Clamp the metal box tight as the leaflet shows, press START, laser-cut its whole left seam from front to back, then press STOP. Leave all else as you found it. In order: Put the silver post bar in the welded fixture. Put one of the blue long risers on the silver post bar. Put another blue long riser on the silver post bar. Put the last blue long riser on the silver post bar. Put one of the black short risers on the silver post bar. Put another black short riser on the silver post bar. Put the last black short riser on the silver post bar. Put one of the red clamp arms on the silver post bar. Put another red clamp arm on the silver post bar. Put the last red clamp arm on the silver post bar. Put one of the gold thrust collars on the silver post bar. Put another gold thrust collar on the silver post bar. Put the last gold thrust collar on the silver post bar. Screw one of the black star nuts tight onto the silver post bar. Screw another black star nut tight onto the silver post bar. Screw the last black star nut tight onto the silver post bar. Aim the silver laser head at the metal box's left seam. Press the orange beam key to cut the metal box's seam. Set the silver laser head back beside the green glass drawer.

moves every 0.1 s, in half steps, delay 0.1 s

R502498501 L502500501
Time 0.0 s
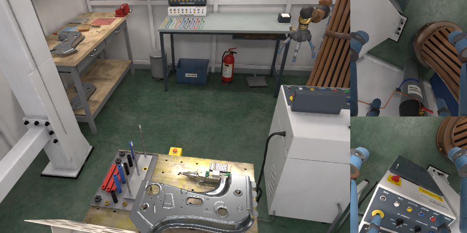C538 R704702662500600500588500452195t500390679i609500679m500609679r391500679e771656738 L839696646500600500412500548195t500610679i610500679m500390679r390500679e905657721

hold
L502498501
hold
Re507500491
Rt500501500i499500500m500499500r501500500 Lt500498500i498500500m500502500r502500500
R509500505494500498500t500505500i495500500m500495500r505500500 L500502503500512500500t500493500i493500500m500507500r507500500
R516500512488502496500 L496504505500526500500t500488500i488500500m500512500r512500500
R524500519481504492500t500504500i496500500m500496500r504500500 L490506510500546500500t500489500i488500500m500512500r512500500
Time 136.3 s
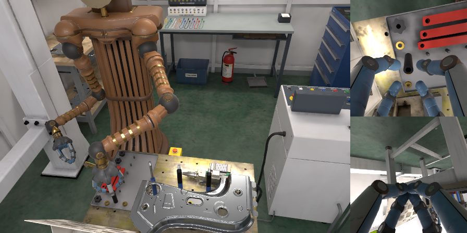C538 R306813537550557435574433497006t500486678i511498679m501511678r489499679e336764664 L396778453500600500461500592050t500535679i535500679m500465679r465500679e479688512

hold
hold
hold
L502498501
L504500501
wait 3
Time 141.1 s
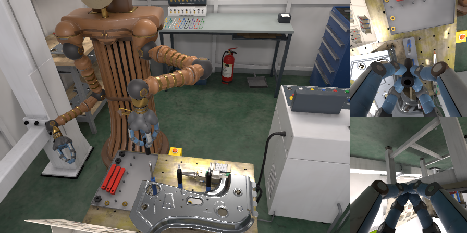C538 R306813537550558435574433497006t500486678i511498679m501511678r489499679e336765664 L454702458499600500461499592018t500518678i520500678m500481678r483500678e523652533

L499496502
hold
hold
hold
L496498505i484502491m501516491
hold
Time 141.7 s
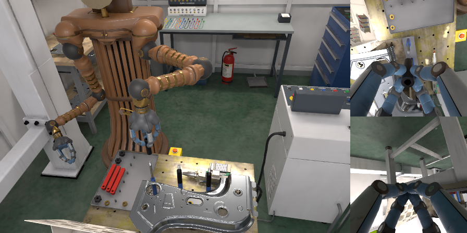C538 R306813537550558435574433497006t500486678i511498679m501511678r489499679e336765664 L454702458500600500461500592018t500518678i520500678m500481678r483500678e523652533

L496496502
hold
hold
hold
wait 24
L498520506499500502500e505506504
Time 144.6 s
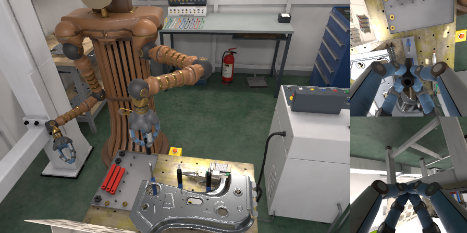C538 R306813537550558435574433497006t500486678i511498679m501511678r489499679e336765664 L453702458500600500461500592018t500518678i520501678m501481678r483500678e523651532

L497542508498500503500e511522509
L498550506498500503500
L498548503496500502500
L496540505496500502500
L496528505
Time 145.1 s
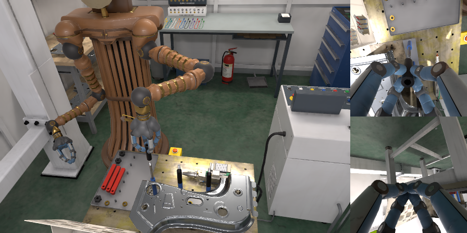C538 R306813537550558435574433497006t500486678i511498679m501511678r489499679e336765664 L453715458498600498461501592018t500518678i520501678m501481678r483500678e526659535

L499518504
L500512503
L499508502
L499508502
L498512503
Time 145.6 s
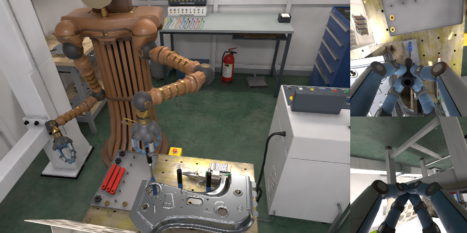C538 R306813537550557435574433497006t500486678i511498679m501511678r489499679e336765664 L453718458497600497461501592018t500518678i520501678m501481678r483500678e526662535

L498520503
L499520502i483501491m499516491r516499491
L499520502i483499491m499517491r516500491
hold
hold
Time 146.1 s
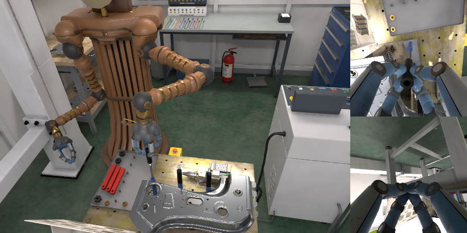C538 R306813537550557435574433497006t500486678i511498679m501511678r489499679e336765664 L453719458497600497461502592017t500517678i521501678m501481678r484500677e526662535

L499496504e500494500
L499474504e500482500
Re500500497 L499452502e498472496
L498440503e495470493
L498446506e495476493
